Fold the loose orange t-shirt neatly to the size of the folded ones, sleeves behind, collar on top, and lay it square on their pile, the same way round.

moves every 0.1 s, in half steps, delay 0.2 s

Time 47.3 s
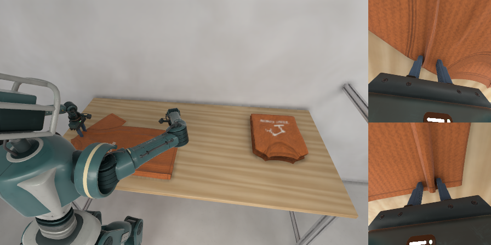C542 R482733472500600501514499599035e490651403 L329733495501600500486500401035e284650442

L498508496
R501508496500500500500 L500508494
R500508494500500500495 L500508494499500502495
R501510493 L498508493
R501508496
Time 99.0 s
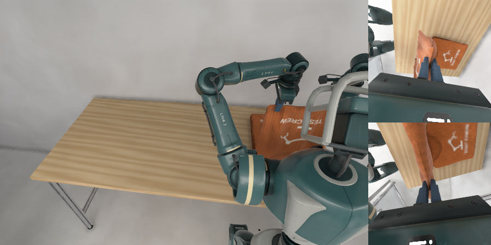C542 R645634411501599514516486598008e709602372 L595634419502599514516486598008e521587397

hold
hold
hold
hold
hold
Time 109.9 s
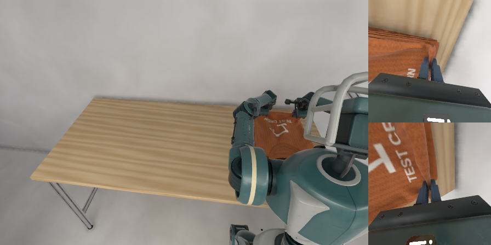C542 R665708495508587549513451586008e686644400 L614708504508587549513450586007e563640422

R500510518514500499500 L504510519513500498500
R503510518513500498500 L504510519513500498500
R503510518513500498500 L503510518513500498500
R501510517511498499500 L504510517511500499500
R503508515508498499500 L503508515508500499500
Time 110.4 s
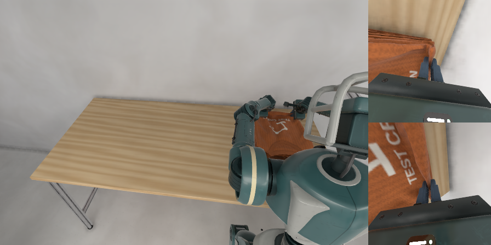C542 R665711500509580559512440579008e685647401 L615711508509580559512440579007e565644421

R502506513507500498500 L504506511507500498500
R501504508 L501504508506500500500
R500502506503500500500
L500500503503500500500
L500500503
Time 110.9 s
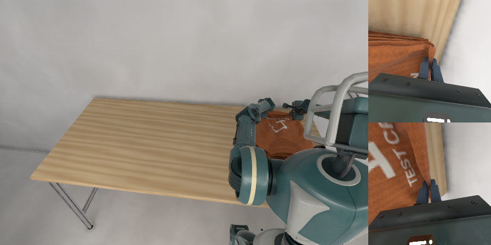C542 R665713503510577563511436576008e684649401 L616713511509577563512436576007e567646420

hold
hold
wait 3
L500500503
hold
hold
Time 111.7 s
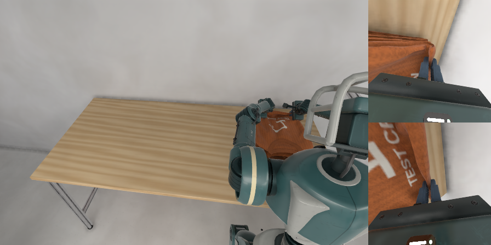C542 R665713503510577563511436576008e684649401 L616713511510576564511436576007e567646420

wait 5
R500498503502502501510 L500498503500500500509
R502496507502502501519 L502496504500502500519
R501494508 L503496505
R501494508500500500514 L502494507498500499516
R504492508 L502492507
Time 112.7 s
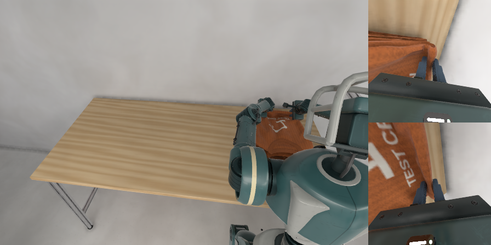C542 R666712504510576564512436576026e683649401 L616712512510576564512436576025e567647420

R502492507500500500511 L504494508500500500511
R501494508 L502494510
R499494510500500500510 L501492508502500501510
R501494508 L501492508
R502492507 L501494508500500500500
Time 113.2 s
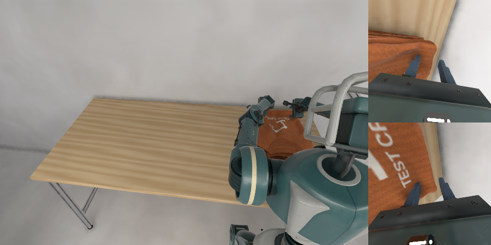C542 R666710506510577564512436576050e680650402 L616710514510577563512436576050e571649419

hold
R500498503
hold
hold
R500496497 L500496500
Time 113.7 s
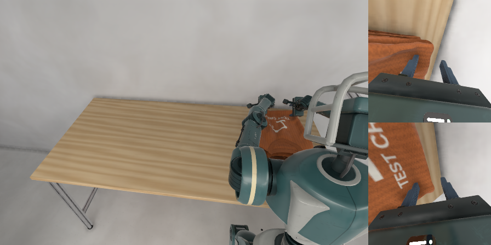C542 R666709508510577564512436576055e679650402 L616709515510577563512436576055e574651417

R500488494498500499503 L500492497500498500500
R499476492 L500484494499498502500
R498466487497500500505 L499476492497500500503
R499456483494500500500 L498468487497500500500
R495450475492500501509 L494462485494500500506
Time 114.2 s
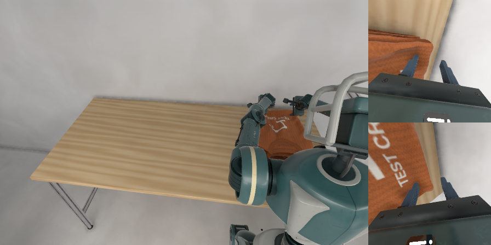C542 R666706506510577563512436576055e682646402 L616707515509577563512436576055e570647419

R494448466489498501500 L496458481493500502500
R492452457489496501506 L497458476492500501504
R489454448487494500500 L493460471490500502500
R485456443484492497504 L489462467489500501504
R482460438484488494500 L486464464487502502500
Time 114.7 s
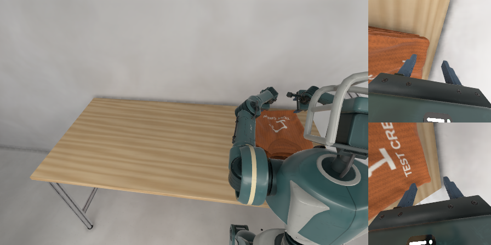C542 R664692497509582557510443581068e691636398 L615696509509581558512441580065e562634421

R482462435484486494505 L483466465487502502505
R480466431482484493500e522460480 L481468463485502503500
R478468429482482493504 L478470461485502503505
R476470430482480493500 L475472458485502503500
R474472428482478493505 L475472458483500504505
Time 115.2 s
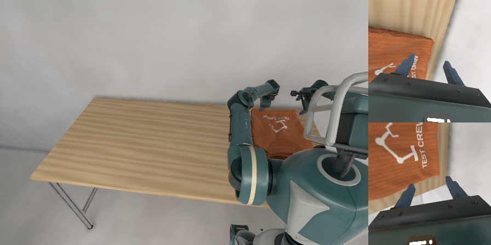C542 R659681479507589545496455589081e698625393 L611686499508587548515451586078e553624421

R475474427482478493500 L474474460483502504500
R477476428482476493504 L472476458483502504504
R474478431484476494500 L471478457485502503500
R475478434484476494503 L472480458485502503504
R476480435484476497500 L471482460486502504500
